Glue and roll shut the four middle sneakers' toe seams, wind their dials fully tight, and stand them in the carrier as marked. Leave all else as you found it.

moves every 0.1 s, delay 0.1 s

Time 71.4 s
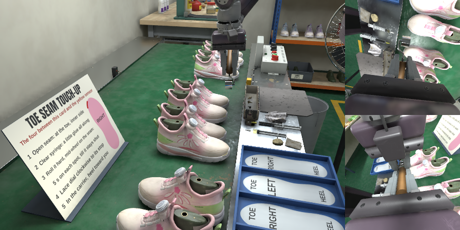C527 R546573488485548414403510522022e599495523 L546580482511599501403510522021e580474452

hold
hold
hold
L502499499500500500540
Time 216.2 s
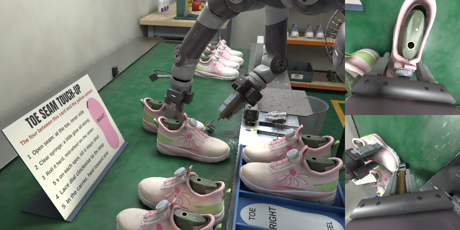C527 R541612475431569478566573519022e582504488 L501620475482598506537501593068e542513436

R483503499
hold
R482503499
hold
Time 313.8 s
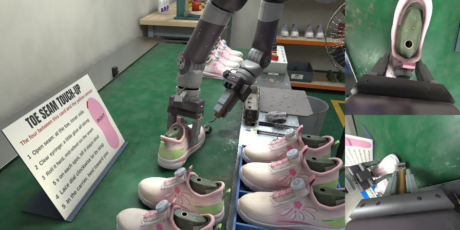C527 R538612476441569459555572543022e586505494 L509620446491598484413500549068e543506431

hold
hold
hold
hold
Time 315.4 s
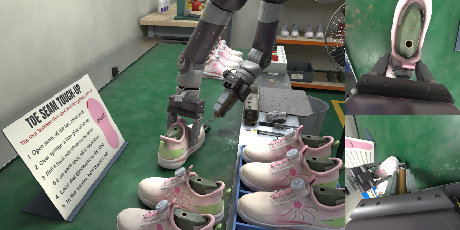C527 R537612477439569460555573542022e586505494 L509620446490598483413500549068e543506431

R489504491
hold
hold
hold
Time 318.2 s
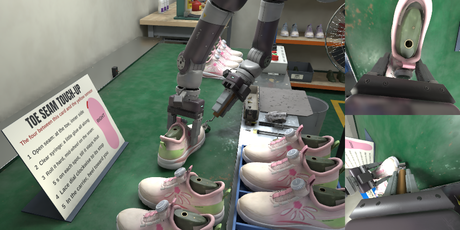C527 R537612477439569461555572542022e586505494 L509620446490598484413500549068e543506431

R488504490
hold
R488504491
hold
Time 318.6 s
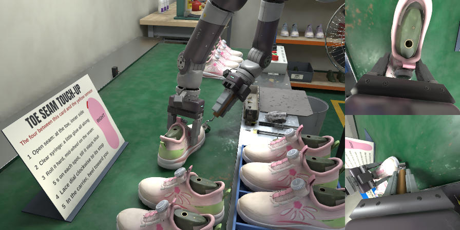C527 R537612477439569461555572542022e586505494 L509620446490598484413500549068e543506431

hold
hold
hold
hold
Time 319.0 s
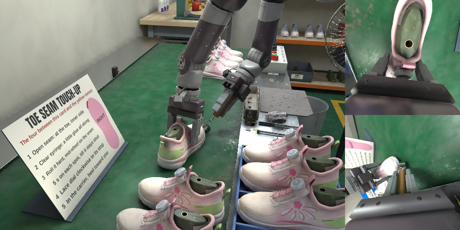C527 R536612477439569461555572542022e586505494 L509620446490598484413499549068e543506431

hold
hold
hold
hold
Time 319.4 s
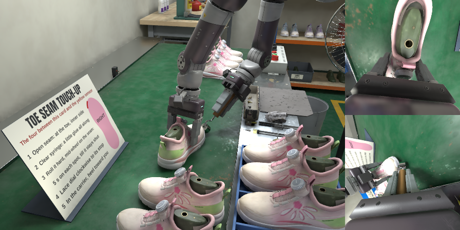C527 R536612477439569461555572542022e586505494 L509620446490598484413499549068e543506431

hold
hold
R488504490
hold
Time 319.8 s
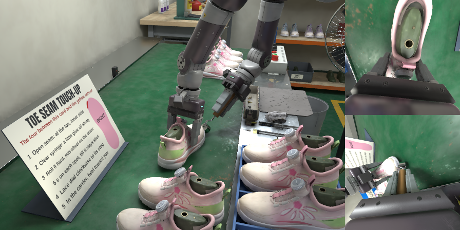C527 R536612477439569461555572542022e586505493 L509620446490598484413499549068e543506431

hold
R488504491
hold
hold
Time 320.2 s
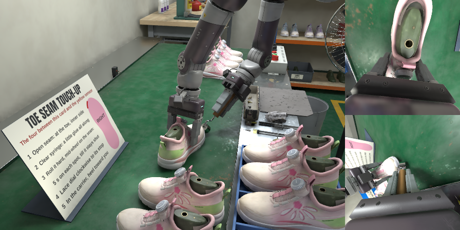C527 R536612477439569461555572542022e586505494 L509620446490598484413499549068e543506431

hold
hold
hold
hold
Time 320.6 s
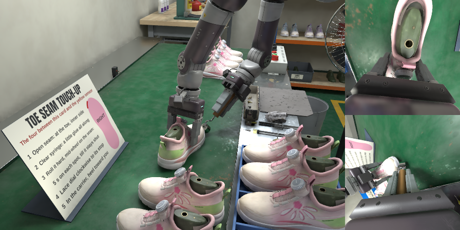C527 R536612477439569461555572542022e586505494 L509620446490598484413499549068e543506431

hold
hold
hold
hold
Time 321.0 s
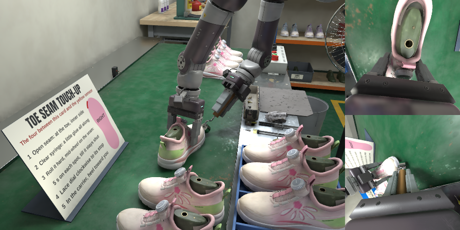C527 R536612477439569461555572542022e586505494 L509620446490598484413499549068e543506431

hold
hold
R492503493
R497501496
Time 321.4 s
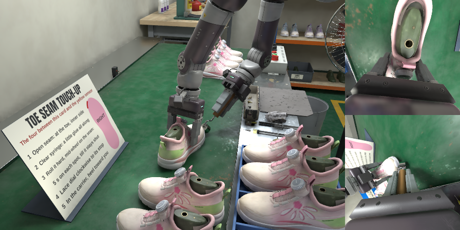C527 R536612477439569461555572543022e586505494 L509620446490598484413499549068e543506431

R504494501
R510484505 L504507501
R512471508 L503504501
R511462508500500500500 L503501501
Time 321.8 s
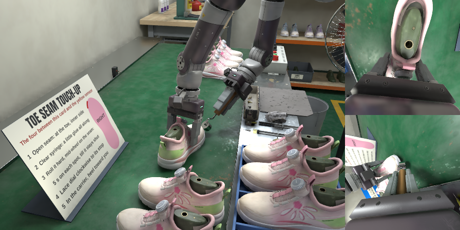C527 R539608478438567459553574542022e589499497 L509620446491598485413499549068e543505431

R508458510502502499500 L503499501
R506461515506506497500 L503498500
R507469529513513494500 L502497500500503499500
R509479542519519492500 L502497501500505500500
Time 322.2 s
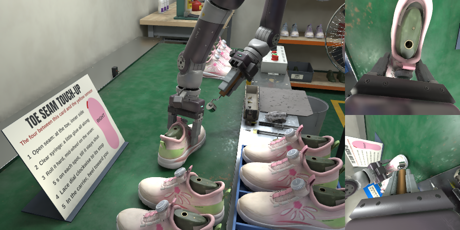C527 R542592485438571468558570543022e595481495 L509620446491598485414500551068e544504431

R514488544521521491500 L501497505500508500500
R517494541521520490500 L501497509500512500500
R519496538520519491500 L500497510500514500500
R521498532517518492500 L500497511500515500500
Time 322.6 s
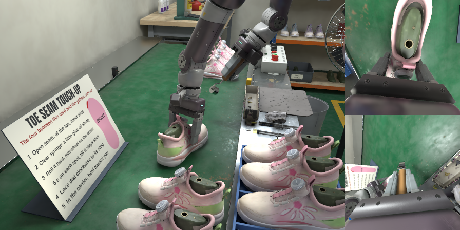C527 R547587503444582508577549541022e604475487 L509620449489598486422500562068e545504433

R524500525515516493500 L500498511501517500500
R526501523514515493500 L501498511501517501500
R529502524515515492500 L501498512500517500500
R541505527519519490500 L501498516500523500500
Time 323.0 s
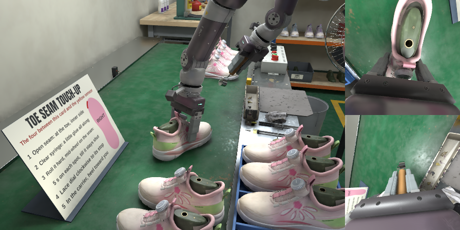C527 R556587514457582537589533530022e603475484 L509620453486598489439500579068e546504434

R556509530524523489500e464516499 L501498521500529500500e502501503
R567512528525524488500e464529498 L501498523500532500500
R570514523524523488500e473540498 L501499523500533500500e503502503
R571515517522522489500 L502499522500532500500
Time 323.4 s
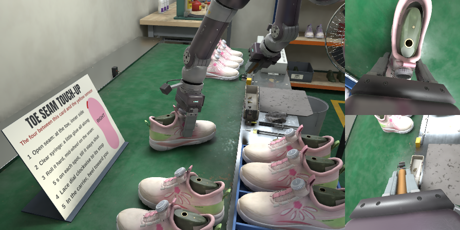C527 R579592526486570570599513507022e591485484 L509620462483598496477500597068e548506437

R570515513521521491500 L502497521500530500500
R563517509518518492500 L502498517501523500500
R552521507515514493500 L502499511501516500500
R535525503510509495500 L501500505500509500500
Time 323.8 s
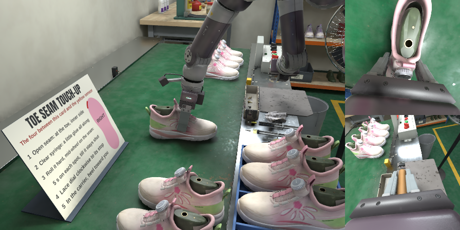C527 R605599533516547587598502481022e588506485 L509620471483598503516500599068e550508438

R520529500505505498500 L501499501500503500515
R509529499
R503526499
R501521498 L501497498
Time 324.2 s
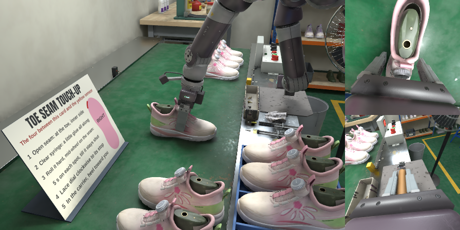C527 R613612534523540589597500475022e589522485 L509620472482598504521500598083e550508438

R501516498500500500500 L501492499
R501512499 L501480499
R501512499 L501468499
R500510499 L501459499
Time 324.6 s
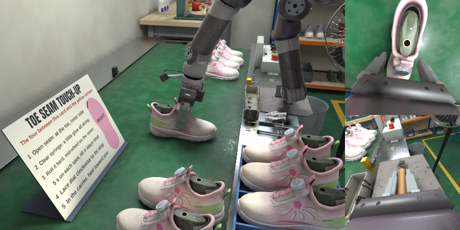C527 R613618533523538590597500474022e590528484 L509614472482598504521500598083e550500438

R500507499497500501518 L501455499
L501458499
L501465499499500499500
R501497499 L501477499
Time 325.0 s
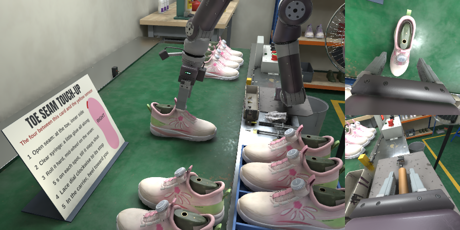C527 R612620533523539589597500475040e590529484 L509597472482598504521499598083e552485436

R501492499 L501488499
R500482499e501482500 L501495498e500498500
R500473498
R500465496
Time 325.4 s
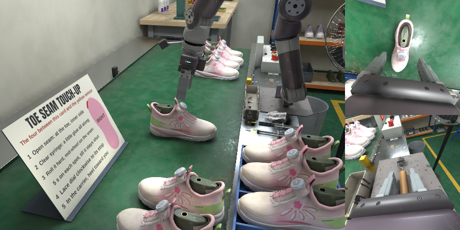C527 R612615533523541588597501475040e590522484 L510592472483598504521500598083e552483436

R500460494
R499457492
R499458491
R499467493
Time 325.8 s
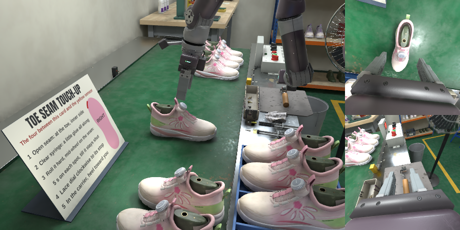C527 R612599530522541588597501475040e588505481 L510592471483599503521500598083e552483436

R499477495
R499487498
R500495499
hold
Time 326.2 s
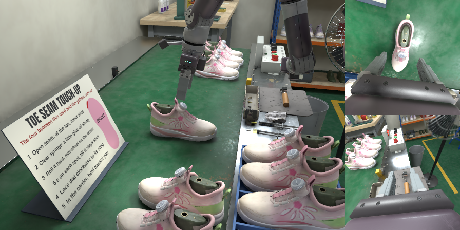C527 R611591529523541588597501475040e588499479 L510592471483598503521500598083e552483436

hold
hold
hold
R501499499
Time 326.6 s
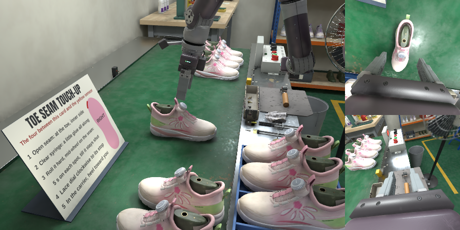C527 R611591529523541588597501475040e588500479 L510592471483598503521500598083e552483436

R502498498
hold
hold
hold
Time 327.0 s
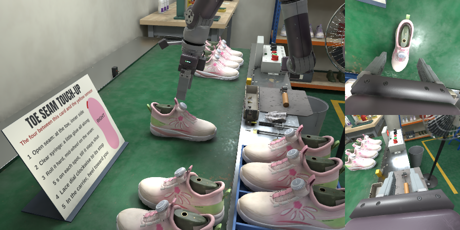C527 R612591529523541588597500475040e588499479 L510592471483598503521500598083e552483436

B500498502
B498489512
B495475527
B493461541
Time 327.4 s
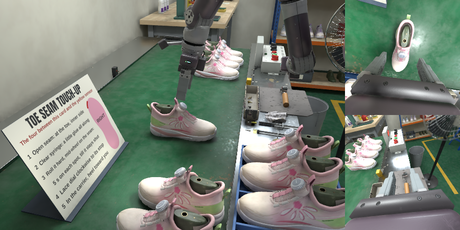C527 R610590530521540589597500477040e588499481 L509593470483599503519500598083e554483437

B491450552
B490443559
B490441561
B491444559
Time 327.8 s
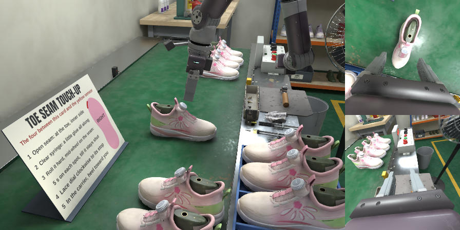C527 R606591543507541591600501492040e591499491 L516592469483598500504500600083e565483442

B492450553
L499500498 B494461541
B496475526
hold
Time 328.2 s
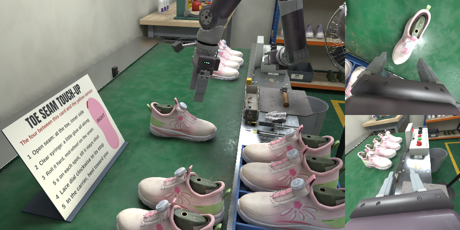C527 R599591554494541591600501506040e591499499 L519592468483598498489500599083e571483447

hold
hold
hold
hold
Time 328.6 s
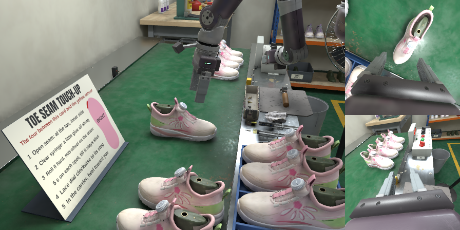C527 R598590553493540591600500507040e591499499 L519593466483599498489500599083e571483447

hold
hold
hold
R499499497499499501490 L500499497500499500460
